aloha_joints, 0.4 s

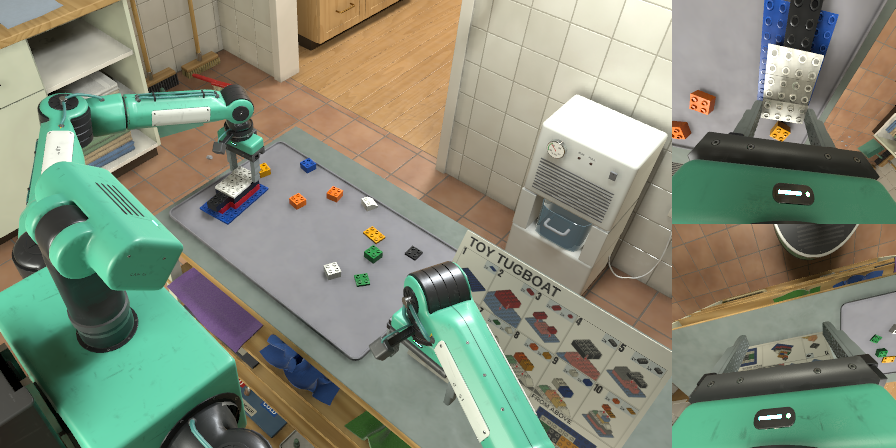R joints 100 65 -78 131 -73 103 -111, 405 -277 255, 0 0 -100, 0 100 0, 110. L joints 91 63 -100 85 91 -80 33, 620 479 67, 0 0 -100, -20 98 0, 63. Torso joints 600. Base. Camera -74 -566 1158, 49 50 -72, 72 -69 1
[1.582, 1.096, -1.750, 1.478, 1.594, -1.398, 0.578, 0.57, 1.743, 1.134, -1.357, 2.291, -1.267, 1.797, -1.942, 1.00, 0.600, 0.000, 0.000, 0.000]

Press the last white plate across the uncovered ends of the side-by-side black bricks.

[1.554, 1.086, -1.753, 1.463, 1.590, -1.373, 0.574, 0.45, 1.742, 1.130, -1.358, 2.285, -1.268, 1.798, -1.944, 1.00, 0.599, 0.000, 0.000, 0.000]
